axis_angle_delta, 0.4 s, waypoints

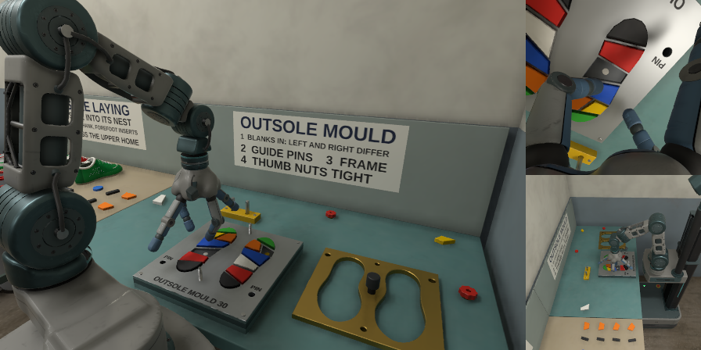R 397 113 71, -1 0 -100, 20 98 0, 46, tips 0 -32 157, 123 0 139, 0 33 157, -123 0 139. Base. Camera -133 -315 450, 84 42 -34, 44 -90 0

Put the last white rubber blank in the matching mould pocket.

position: 6.6 2.9 0.0; rotation: 0.00 -0.02 -1.00 36.5; gripper: 4.5; thumb: 0.0 0.0 0.1; index: 0.0 0.0 0.0; middle: 0.0 -0.1 0.1; ring: 0.0 0.0 0.0
base: 0.0 0.0 0.0
